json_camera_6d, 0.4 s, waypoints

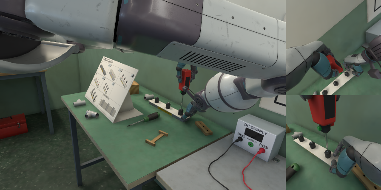R 226 119 1020, -44 69 58, 58 -27 77, 6, tips 24 40 133, 27 77 135, 9 54 93. L 217 -83 968, -4 93 38, -90 13 -42, 36, tips 22 -28 153, 29 -85 154, 6 -85 154. Base. Camera 496, 4 -93 -37
{"right": {"position": [0.226, 0.119, 1.020], "rotation": [-0.687, -0.673, 0.275, 0.577, -0.273, 0.770], "gripper": 0.006, "thumb": [0.024, 0.040, 0.133], "index": [0.027, 0.077, 0.135], "middle": [0.009, 0.054, 0.093]}, "left": {"position": [0.217, -0.083, 0.968], "rotation": [0.435, 0.355, -0.827, -0.900, 0.133, -0.416], "gripper": 0.036, "thumb": [0.022, -0.028, 0.153], "index": [0.029, -0.085, 0.154], "middle": [0.006, -0.085, 0.154]}, "base": [0.000, 0.000, 0.000]}

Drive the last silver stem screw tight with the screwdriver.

{"right": {"position": [0.226, 0.123, 1.022], "rotation": [-0.688, -0.672, 0.275, 0.576, -0.274, 0.770], "gripper": 0.008, "thumb": [0.022, 0.037, 0.134], "index": [0.026, 0.077, 0.135], "middle": [0.009, 0.055, 0.092]}, "left": {"position": [0.217, -0.080, 0.969], "rotation": [0.435, 0.355, -0.828, -0.900, 0.131, -0.416], "gripper": 0.022, "thumb": [0.023, -0.048, 0.149], "index": [0.029, -0.073, 0.151], "middle": [0.006, -0.079, 0.152]}, "base": [0.000, 0.000, 0.000]}
